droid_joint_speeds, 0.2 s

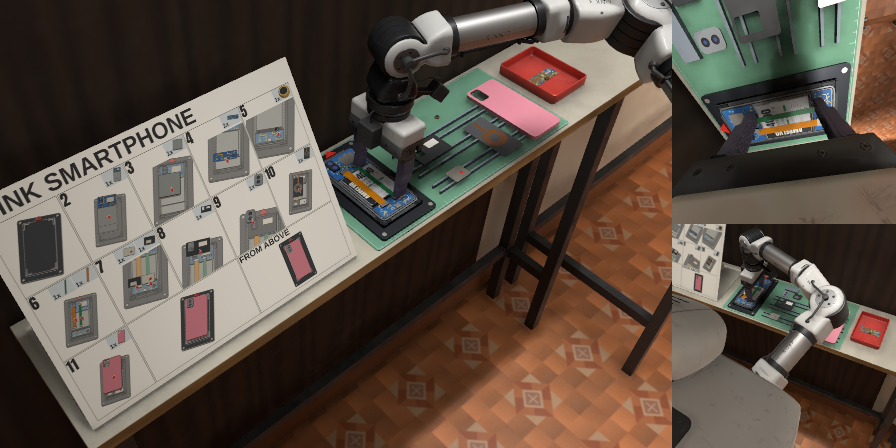R joints 21 109 -90 95 -70 84 -23, 706 258 31, 0 7 -100, -100 -10 -1, 80. Torso joints 556. Base. Camera 95 782 783, 55 -40 -74, -58 -81 1

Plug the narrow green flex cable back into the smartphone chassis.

[0.00, 0.00, 0.00, 0.00, 0.00, 0.00, 0.00, 0.27, 0.000, 0.000, 0.000, 0.00]
